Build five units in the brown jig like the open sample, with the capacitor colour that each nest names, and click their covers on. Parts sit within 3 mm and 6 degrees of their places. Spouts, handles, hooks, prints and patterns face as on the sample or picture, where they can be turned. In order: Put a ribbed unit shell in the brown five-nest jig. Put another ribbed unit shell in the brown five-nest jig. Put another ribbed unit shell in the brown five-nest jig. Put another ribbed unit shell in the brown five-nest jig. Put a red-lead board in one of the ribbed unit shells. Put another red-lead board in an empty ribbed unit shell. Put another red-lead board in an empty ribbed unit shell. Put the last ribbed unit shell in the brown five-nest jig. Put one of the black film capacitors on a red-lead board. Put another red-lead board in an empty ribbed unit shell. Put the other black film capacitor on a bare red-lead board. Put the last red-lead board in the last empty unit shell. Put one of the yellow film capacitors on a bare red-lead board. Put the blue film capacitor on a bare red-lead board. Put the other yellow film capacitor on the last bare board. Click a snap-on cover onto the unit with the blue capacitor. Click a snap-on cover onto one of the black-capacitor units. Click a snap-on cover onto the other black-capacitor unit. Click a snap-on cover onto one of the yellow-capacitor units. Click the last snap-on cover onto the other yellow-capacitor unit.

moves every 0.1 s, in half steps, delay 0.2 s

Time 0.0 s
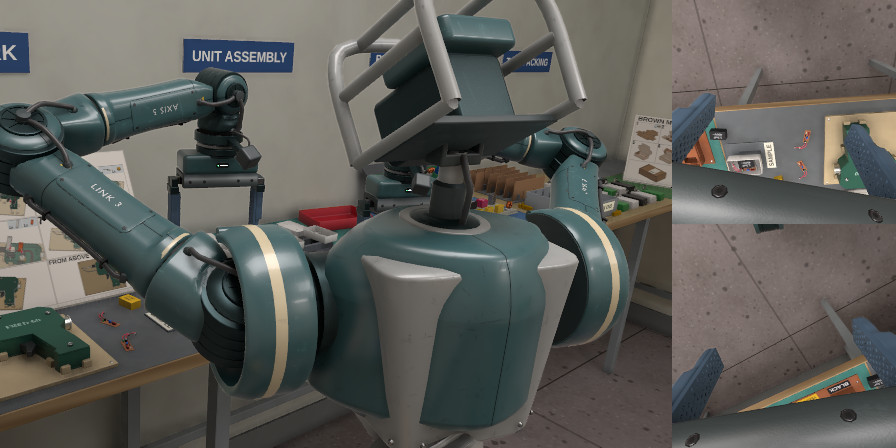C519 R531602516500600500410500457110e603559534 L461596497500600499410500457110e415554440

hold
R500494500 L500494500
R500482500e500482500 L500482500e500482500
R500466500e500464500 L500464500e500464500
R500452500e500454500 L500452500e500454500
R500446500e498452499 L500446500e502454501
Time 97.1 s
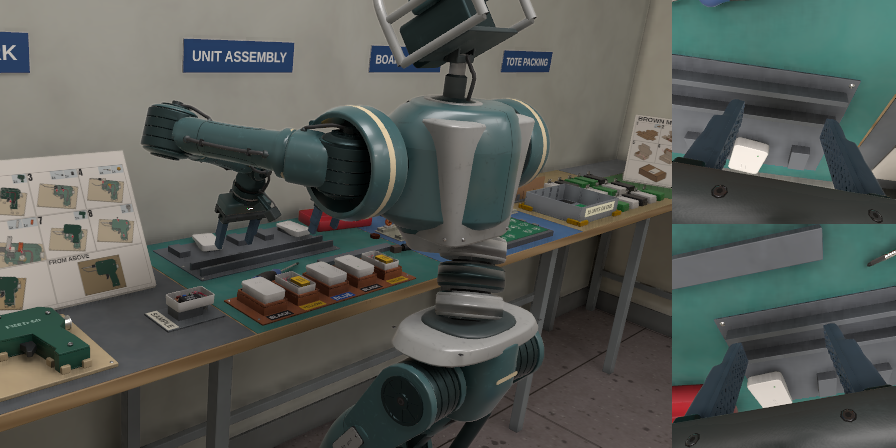C519 R499642667479595521431500428065e581570671 L450643623480594527420500440066e436566544

R454502587 L448502595502508503500
R454504587499498498500 L449506594502508503500
R458510582 L454514584505508503500
R461516574499498498500 L460522572505506503500
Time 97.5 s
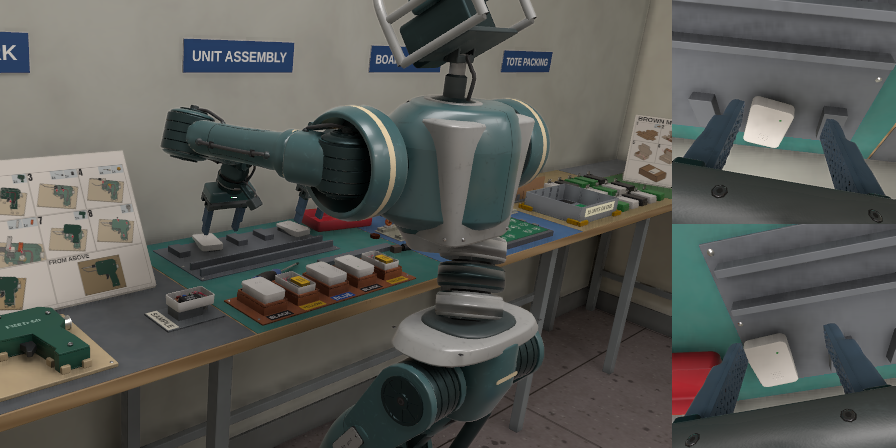C519 R491643683480596519431500427065e574571670 L440643641480593530417500444066e440569554

R469518558499496498500 L469526555502506503500
R477518541500496497500 L478524540502506503500
R489510521 L489516521
R496504508 L495506507501502502500
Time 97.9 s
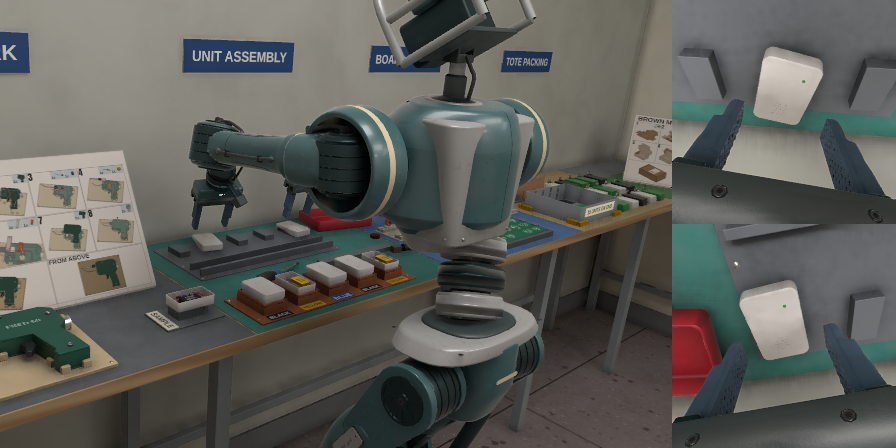C519 R483646699482597516433500426065e560576665 L432647657480592533414500449066e452577568

L500500500
hold
R502502499 L500502500
R503516500 L500514500
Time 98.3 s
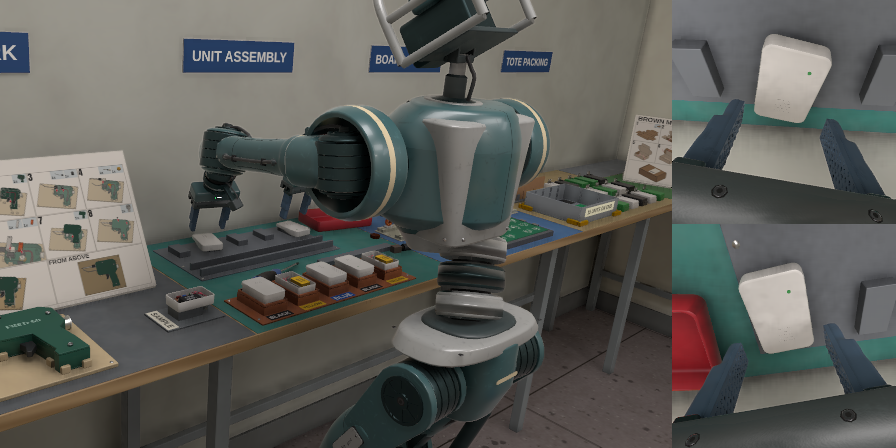C519 R482647701482597517434501425065e559577664 L431648659480592534413500450066e453578569

R503532500 L502530499
R502540499 L500538500
R502536499 L500538500
R500528500 L500528500
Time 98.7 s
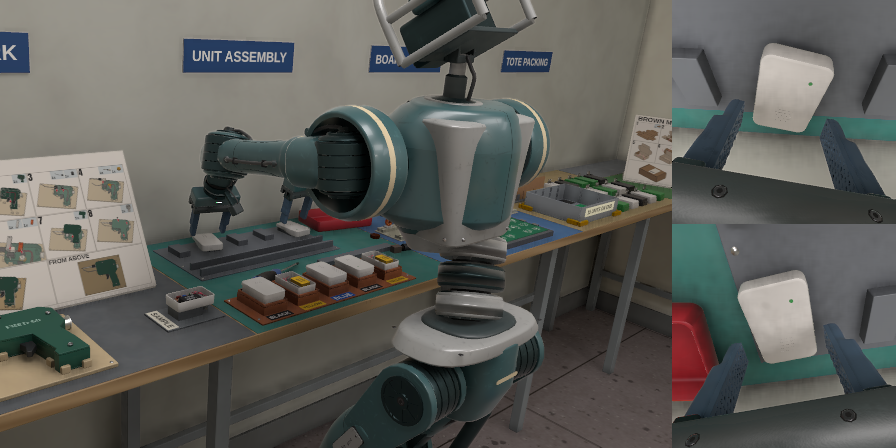C519 R482652701482597517434501425065e558579663 L431654659480592534413500450066e454581569

R500520500 L500520500
L498508501
hold
hold
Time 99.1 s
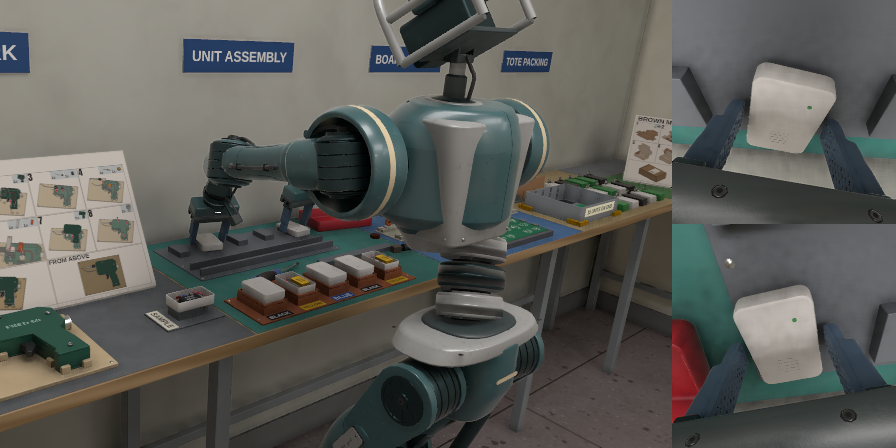C519 R482657701482597517434501425065e558582662 L431658659480592534413500450066e456584570

hold
R500500500498500501479 L499500498500500500479
hold
L500500500
hold
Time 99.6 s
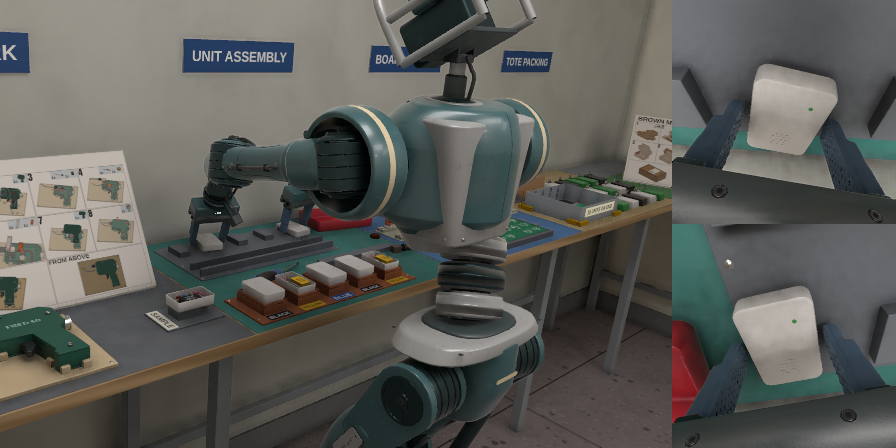C519 R482657701482597516434500425056e558582662 L431658659480592534413500450059e456584570

R500498500 L500498500
R500482500 L500482500
R502462499 L502462499
R510444490500502500500 L508442491500498500500
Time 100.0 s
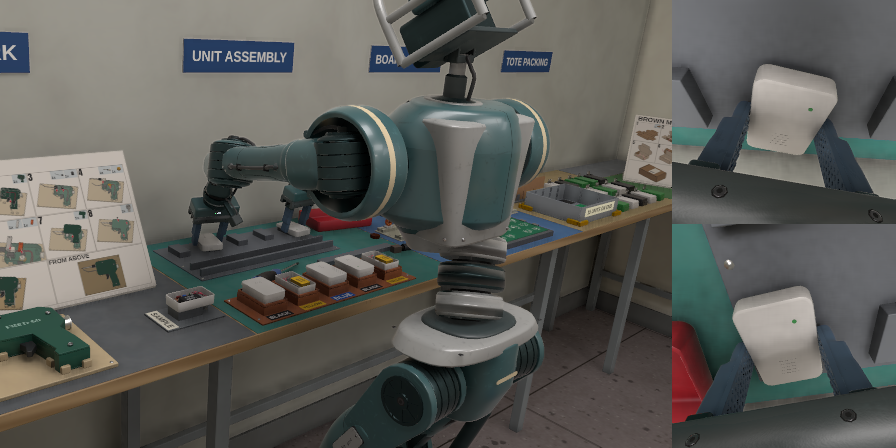C519 R482656701482597516434500425053e558581663 L431658659480592534413500450053e456583570

R523438477 L519434480500494500500
R542452457500502500500e561452528 L539444456500492500500
R560472437499502498500e575462527 L562466433500492500500e451442442
R569488425499502498500 L572486420499494498500e457454445
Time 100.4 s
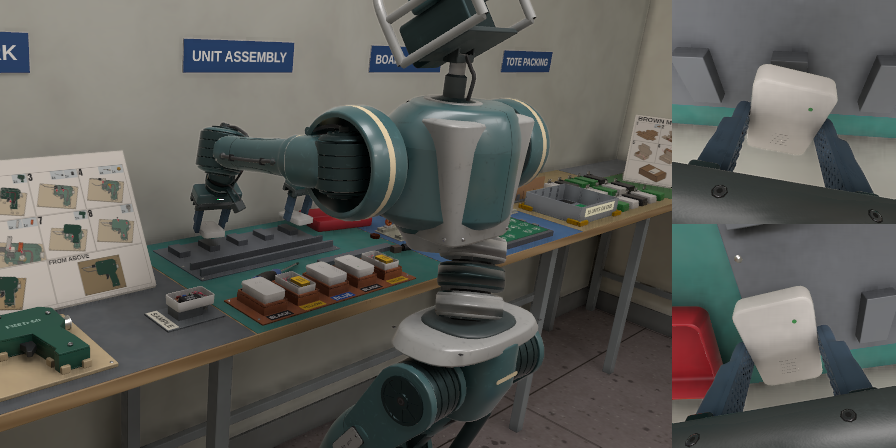C519 R485645698482597517433500426053e567573667 L433645656479592534415500447053e448573564

R570496424499502498500 L577496416499494498500
R570502427499504498500 L577502416499492498500
R570502427 L578502418499492498500
R569502425 L578504418499494498500
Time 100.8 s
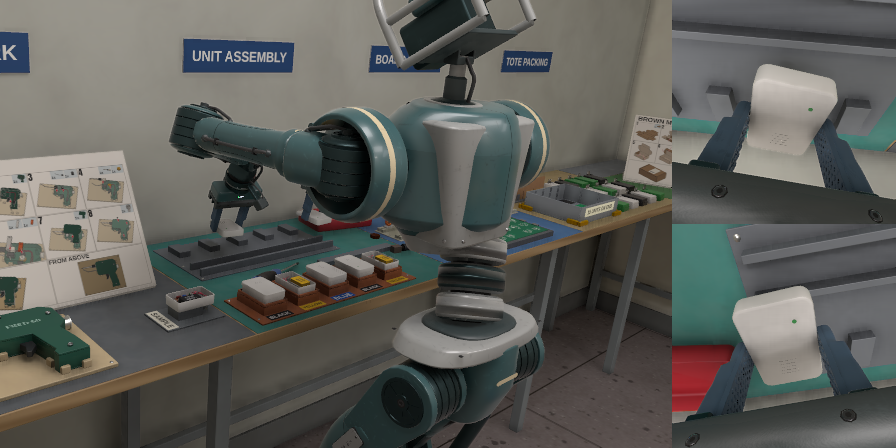C519 R497642685482597518432501427053e579570671 L446642642477592533417500444053e441567555

R570500424500502500500 L577504416500494500500
R570500424e553490499 L577504416500492500500
R569500425499502498500 L575502418499492498500
R567502427497502500500 L575504418497492500500
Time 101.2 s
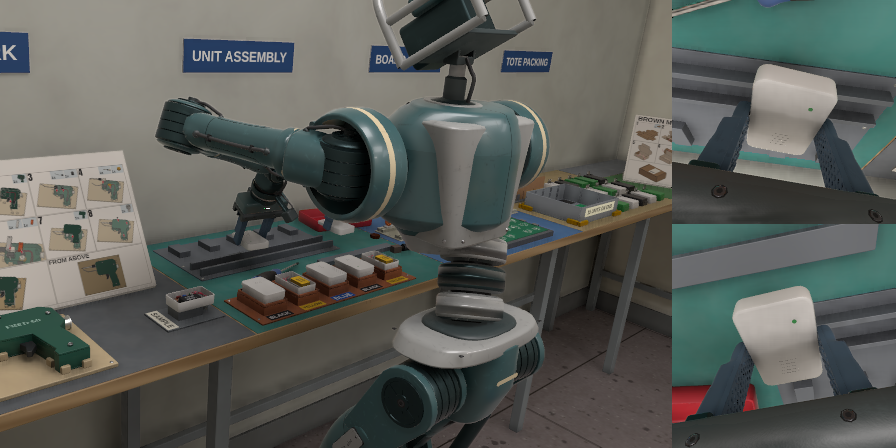C519 R514642667482597519430501428053e595568671 L464642622475591532421500439053e437564547

R568502428499504498500 L574506419497494500500
R565500431 L570506427500494500500
R558500439500502500500 L560508437500492500500
R546502451 L546510451500492500500
